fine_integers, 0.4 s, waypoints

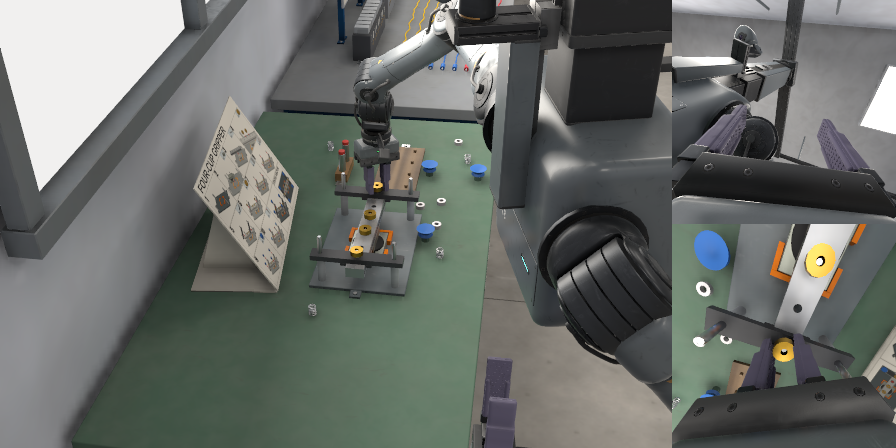R 207 -764 95, 0 0 -100, 96 27 0, 27. L 175 294 479, -10 -30 95, 20 93 32, 94. Base. Camera 378 992 1191, -3 -83 -56, -100 7 -4
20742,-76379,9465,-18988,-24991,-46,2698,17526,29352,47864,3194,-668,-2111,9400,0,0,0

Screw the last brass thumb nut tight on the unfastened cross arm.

20805,-76429,9490,-22320,-22074,-48,4198,17552,29346,47871,3194,-672,-2111,9400,-8,-51,-2
